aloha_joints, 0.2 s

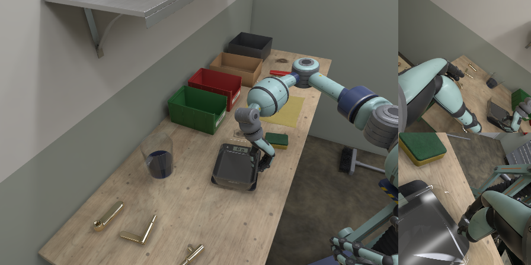R joints 88 88 -93 117 -69 91 41, 353 -401 65, 33 14 -94, -91 33 -27, 0, tips 17 40 123, 21 53 125, 6 50 125, -12 46 121. L joints 82 48 -42 137 82 -73 114, 391 33 375, -9 -85 -52, -99 2 14, 96, tips 15 12 123, 21 -106 124, 4 -106 125, -13 -107 122. Torso joints 425. Camera 729 170 835, -20 -71 -67, -95 30 -3
[1.439, 0.842, -0.734, 2.400, 1.431, -1.273, 1.982, 1.00, 0.015, 0.012, 0.123, 0.021, -0.106, 0.124, 0.004, -0.106, 0.125, -0.013, -0.107, 0.122, 1.536, 1.538, -1.631, 2.034, -1.199, 1.586, 0.719, 0.00, 0.017, 0.040, 0.123, 0.021, 0.053, 0.125, 0.006, 0.050, 0.125, -0.012, 0.046, 0.121, 0.425]

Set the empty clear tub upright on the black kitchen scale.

[1.439, 0.842, -0.734, 2.399, 1.431, -1.273, 1.981, 1.00, 0.015, 0.012, 0.123, 0.021, -0.106, 0.124, 0.004, -0.106, 0.125, -0.013, -0.107, 0.122, 1.528, 1.534, -1.634, 2.031, -1.204, 1.578, 0.716, 0.01, 0.017, 0.075, 0.103, 0.019, 0.030, 0.113, 0.005, 0.039, 0.118, -0.012, 0.045, 0.120, 0.425]
